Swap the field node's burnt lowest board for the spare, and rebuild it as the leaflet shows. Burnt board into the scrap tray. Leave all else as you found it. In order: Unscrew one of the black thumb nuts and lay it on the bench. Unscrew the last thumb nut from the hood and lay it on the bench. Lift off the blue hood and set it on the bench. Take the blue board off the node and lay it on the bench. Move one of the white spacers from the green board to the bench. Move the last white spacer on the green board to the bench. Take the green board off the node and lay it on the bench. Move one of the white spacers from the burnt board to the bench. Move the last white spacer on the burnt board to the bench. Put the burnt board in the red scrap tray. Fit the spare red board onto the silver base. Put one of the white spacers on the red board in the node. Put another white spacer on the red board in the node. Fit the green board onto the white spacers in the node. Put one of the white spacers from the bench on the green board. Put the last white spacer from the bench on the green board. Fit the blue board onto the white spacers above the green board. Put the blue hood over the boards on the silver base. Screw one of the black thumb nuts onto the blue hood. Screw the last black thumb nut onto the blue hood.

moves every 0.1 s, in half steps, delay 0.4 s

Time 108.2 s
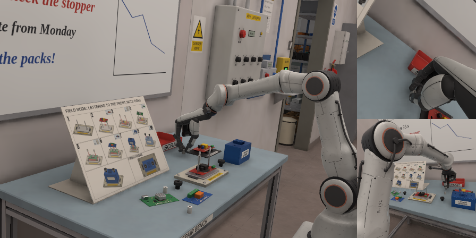C512 R516622663496600502415496552003t521552677i533576678m509577679r485559584l469557576e620533578

hold
Rt500505499r501500500l501500500
Rt500502499m500499499r500500499
Rt500499500i500499500m500499500l500500499
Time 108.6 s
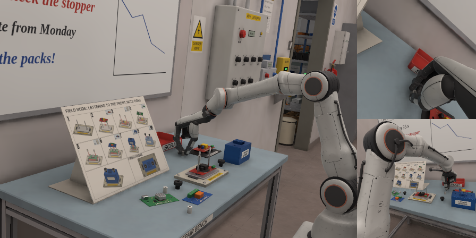C512 R516624664495600503415494552003t521552677i533576678m509577678r486559585l470557577e620533578

Ri500501500m500501500
Rt500498500i500502500m500502500
Rt500498500i500503500m500503500
Rt500497500i500503500m500503500
R502498499t500493500i500510500m500510500r500500503l500500502
Rt500488500i500515500m500514500r500497504l501499506
Rt500484500i500518500m500517500r500497505
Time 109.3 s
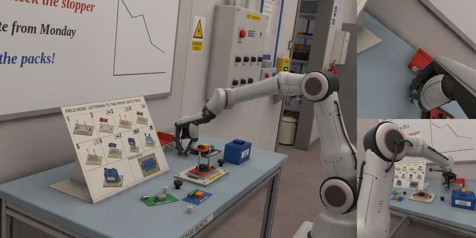C512 R516625664496600503415495552007t521550677i534578678m509579678r486559584l469557576e620533578

Rt500484500i500517500m500516500r500498504l501498504
Rt500491500r500500503l500500502
Rr500500503l500500502
Rr500501502
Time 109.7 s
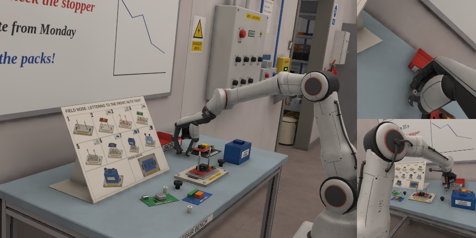C512 R516625664496600503415495552029t521540677i534591678m509591678r486557588l469556580e620533578

Rr500501502
R502486499
R502464499
R502452499l501500501
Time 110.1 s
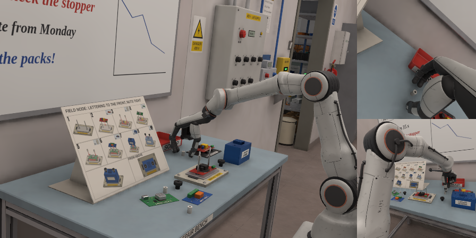C512 R516625664496600503415495552055t521528677i534604678m509604678r486556592l469556584e620533578

R502452499
R502468499
hold
hold
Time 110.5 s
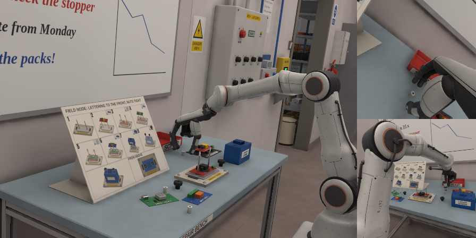C512 R516619664495600503415494552055t521528677i534604678m509604678r486557593l470556584e621533577

hold
hold
hold
hold
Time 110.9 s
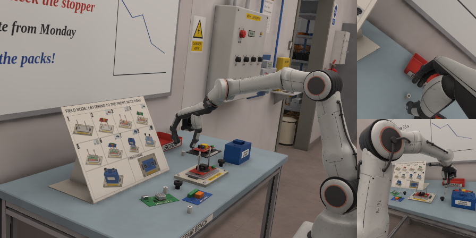C512 R516615664496600503415495552055t521528677i534604678m509604678r486557594l470556585e621532577

R503496498
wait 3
Rr500495503l502496503
Rr499501510l500501509
Rr499502512l499502510
Rr498503512l498502511
Rr499504512l498503510
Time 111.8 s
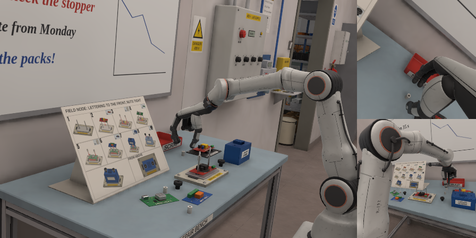C512 R516615663495600503415495552055t521528677i534604678m509604678r486557594l470556585e621532576

Rr499506512l498504510
Rr500507512l499505510
Rr500508512l499506510
Rr499509512l499507510
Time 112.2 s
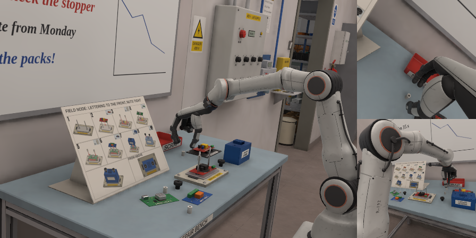C512 R516615663496600503415495552055t521528677i534604678m509604678r484557609l469556598e621532577

Rr499510511l499508510
Rr499509510l499508509
Rr500506508l499505507
R502494496r500504507l500504506
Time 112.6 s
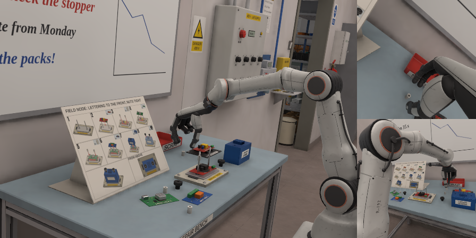C512 R516615663496600503415495552055t521528677i534604678m509604678r484567625l467563612e621532577

R506480481r500502506l500502505
R513464462499500498500r500502506l501502505
R522454436r500502506l500502505
R527454419499500498500r500503506l500503505
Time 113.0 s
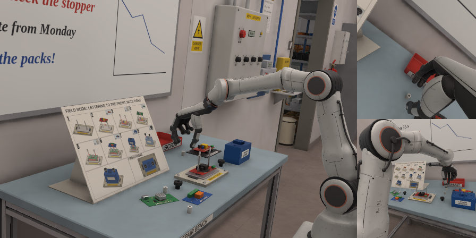C512 R516614663496600503415495552055t521528677i534604678m509604678r483577638l466572623e622532576

R529454407r500503506l500503505
R529456407498500497500r500503506l500503505
R530456406497500495500r500503506l500503505
R530458406r500504506l500503505
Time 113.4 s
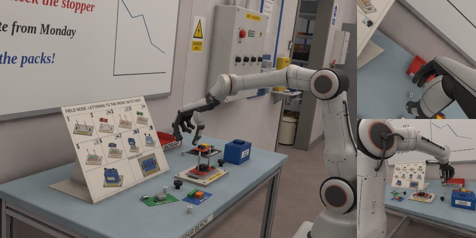C512 R520607653496600502415495552055t521528677i534605678m509604678r483580647l466575630e629528567

R531468404r500504506l500504504
R531480404497498495500r500504505l500504504
R529498407r500504505l499504504
R525516417495500496500r500505505l499504504
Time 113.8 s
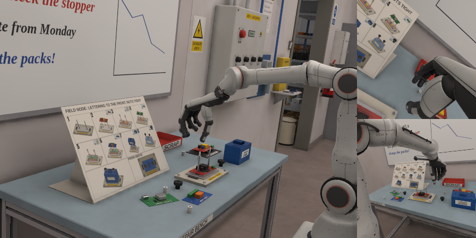C512 R526598633497600502415496553055t521528677i534605678m509604678r483585655l466579637e642526555

R518542441r500505505l499504504
R510562469r500505505l499504504
R505568489r500505504l499504503
R502566496r499505504l499505503
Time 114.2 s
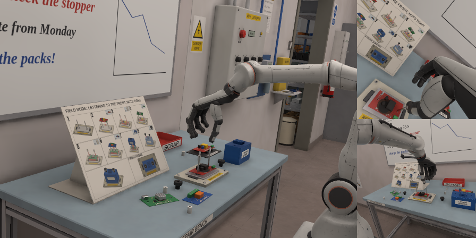C512 R532595612498600502415498553055t521528677i534605678m509604678r483590662l465584643e655527547

R502556499r499506504l500505503
R502544499r499505504l500505503
R501522502r500503502l499505503
R503508501l499505503
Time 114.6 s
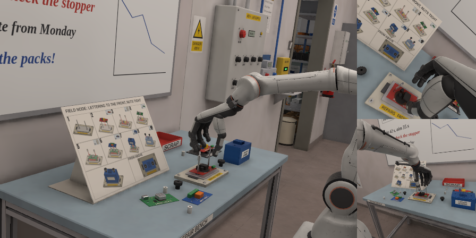C512 R534608606500600500415500553055t521528677i534605678m509604678r483597668l464590648e656527547

Rl499505502
Rl499506502
R500498500l499506502
Rl499505501
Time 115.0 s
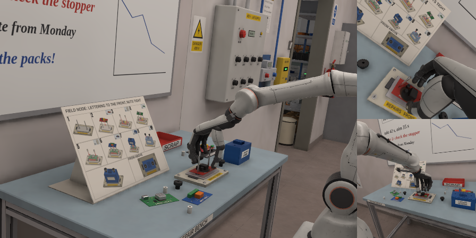C512 R534616606500600500415500553055t521528677i534605678m509604678r482603673l463597652e655527548

hold
R499500503
hold
hold
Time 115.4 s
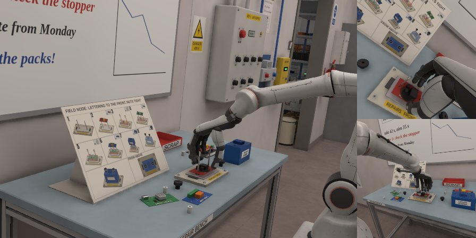C512 R534616606500600500415500553055t521528677i534605678m509604678r482603673l461605655e655527548

hold
R500504500
R500510500
R503514501
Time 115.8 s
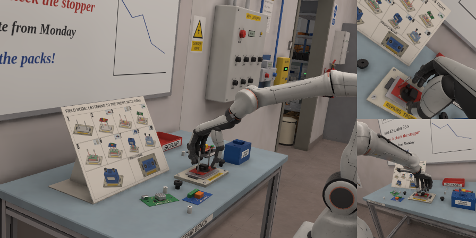C512 R534616606500600500415500553055t521528677i534605678m509604678r482603673l461606655e654527548

R503512501
hold
hold
hold
R502500499t501507501i498497501m498497501
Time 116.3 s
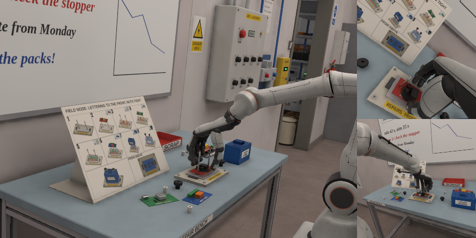C512 R534619606500600500415500553055t521528677i534605678m509604678r482603673l461606655e654527548

Rt501513499i499493499m498493498
Rt501514498i499493499m498493498
Rt501514498i500493499m498493498
Rt502513498i500493499m498493498
Rt502513497i500493498m499493497
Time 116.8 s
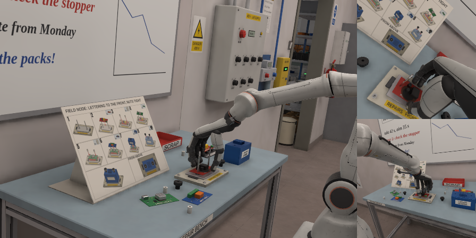C512 R534619606500600500415500553050t521532677i532603678m508603679r482603673l461606655e654527548

Rt501513497m500493497
Rt500513497m501493497
Ri499493499
hold
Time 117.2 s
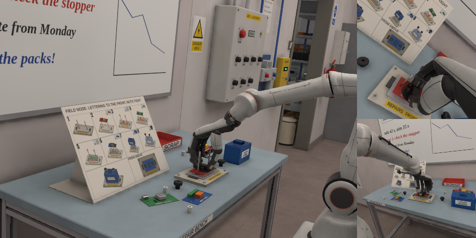C512 R534619606500600500415500553027t523546676i533596677m505593676r482603673l461606655e654527548

hold
hold
R501494502
R501486502
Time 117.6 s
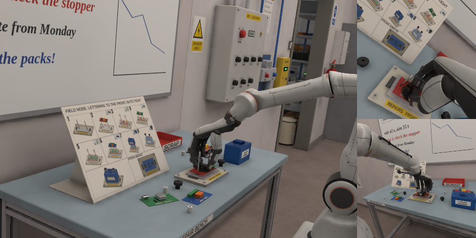C512 R534619606500600500415500553026t522547676i533597677m506592675r482603673l461606655e654527548

R501468502
R500454500
R500446500
R501446502
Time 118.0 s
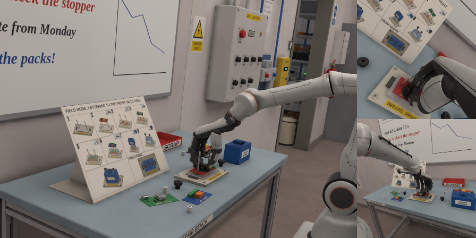C512 R534618606500600500415500553026t522547676i532597678m506592675r482603673l461606655e654527548

R501446502
R500446500
R500448500
R501452502
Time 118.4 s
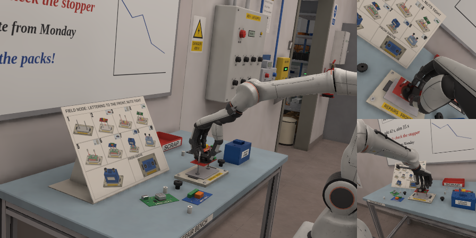C512 R534607606500600500415500553026t523547676i532597678m506592675r482603673l461606655e656527547

R501468502
hold
hold
hold
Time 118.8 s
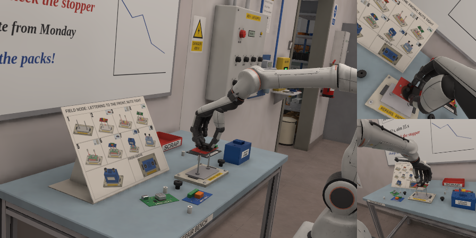C512 R534596606499600500415499553026t522547676i532596678m506592675r482603673l461606655e657527547

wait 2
R502494499
R501486502
R494478516
R485478535
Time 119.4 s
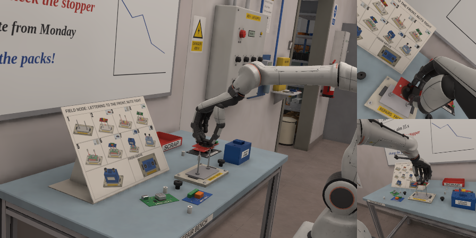C512 R534595606500600500415500553026t522547676i532597678m506592675r482603673l461606655e657527547

R471494556
R460510576
R456520588
R456520591
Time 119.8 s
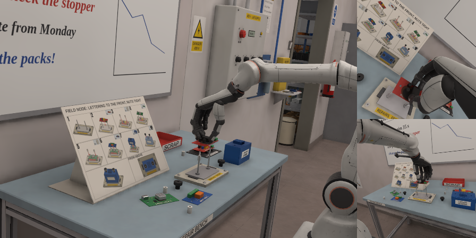C512 R532591610500600500415500553026t522547676i532596678m506592675r482603673l461606655e654527548

R456520591
R456518588501502504500
R456518591
R454518592
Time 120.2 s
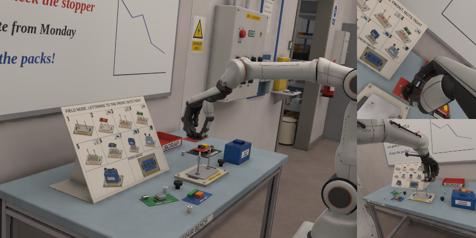C512 R523595628501600499415501552026t522547676i532596678m506592675r482603673l461606655e639526557

R455520589
R455520589503500505500
R456518588
R456516588
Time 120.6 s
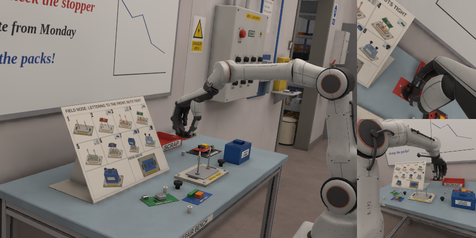C512 R513599647500600498415501553026t522547676i532596678m506592675r482603673l461606655e624530570

R455518589502502503500
R455518589
R459516582
R462516575
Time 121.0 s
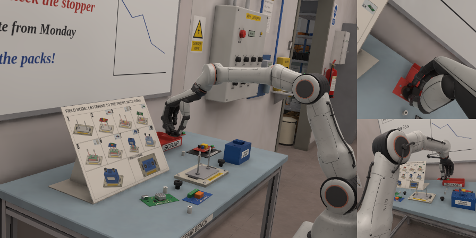C512 R502603667499600498415500552026t522547676i532596678m506592675r482603673l461606655e610539585

R471520556
R481526540501502502500
R489520520
R496506505500500500500
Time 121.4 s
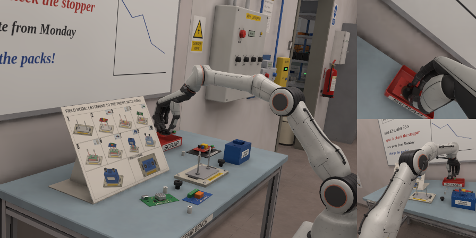C512 R493608685499600498415500553026t522547676i532596678m506592675r482603673l461606655e597556601

hold
R502496499501500502500
hold
hold
